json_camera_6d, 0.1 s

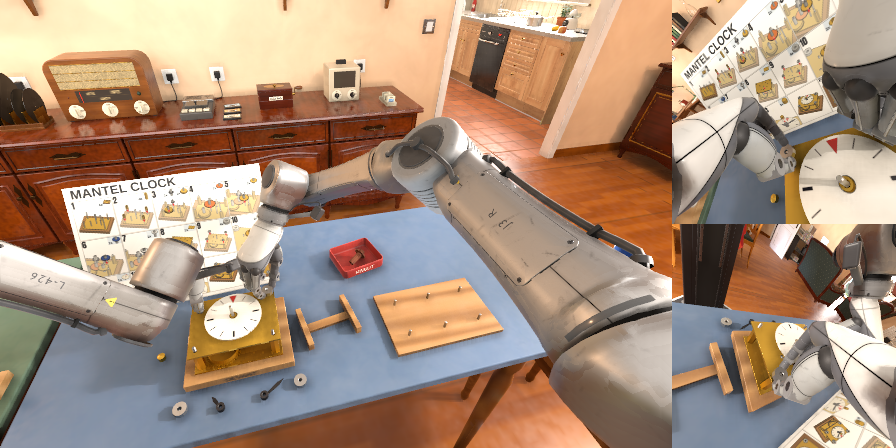R -150 139 708, -1 81 59, -51 51 -69, 7, tips 16 34 134, 17 68 135, 7 47 77, -11 43 69. L -287 159 677, -3 78 63, 52 54 -65, 9, tips 16 -32 134, 17 -68 135, 7 -47 74, -11 -44 66. Base. Camera 638, 0 -79 -61
{"right": {"position": [-0.150, 0.139, 0.708], "rotation": [0.858, 0.307, -0.411, -0.513, 0.506, -0.693], "gripper": 0.007, "thumb": [0.016, 0.034, 0.134], "index": [0.017, 0.068, 0.135], "middle": [0.007, 0.047, 0.077], "ring": [-0.011, 0.043, 0.069]}, "left": {"position": [-0.287, 0.159, 0.677], "rotation": [0.851, -0.311, 0.424, 0.525, 0.545, -0.654], "gripper": 0.009, "thumb": [0.016, -0.032, 0.134], "index": [0.017, -0.068, 0.135], "middle": [0.007, -0.047, 0.074], "ring": [-0.011, -0.044, 0.066]}, "base": [0.000, 0.000, 0.000]}

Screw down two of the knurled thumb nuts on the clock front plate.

{"right": {"position": [-0.149, 0.138, 0.707], "rotation": [0.484, 0.537, -0.691, -0.874, 0.267, -0.405], "gripper": 0.000, "thumb": [0.017, 0.049, 0.129], "index": [0.019, 0.053, 0.130], "middle": [0.007, 0.047, 0.074], "ring": [-0.011, 0.043, 0.065]}, "left": {"position": [-0.288, 0.160, 0.677], "rotation": [0.999, -0.022, 0.032, 0.039, 0.635, -0.772], "gripper": 0.000, "thumb": [0.017, -0.043, 0.131], "index": [0.019, -0.057, 0.132], "middle": [0.007, -0.047, 0.072], "ring": [-0.011, -0.045, 0.063]}, "base": [0.000, 0.000, 0.000]}
